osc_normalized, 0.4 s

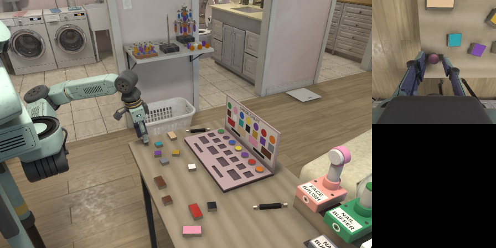R 593 109 878, 14 -3 -99, -22 -97 0, 40. Base. Camera 202 -755 1492, 49 70 -52, 81 -59 -3

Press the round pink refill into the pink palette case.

[0.000, 0.000, -0.046, 0.000, 0.000, 0.000, 0.77, 0.000, 0.000, 0.000]
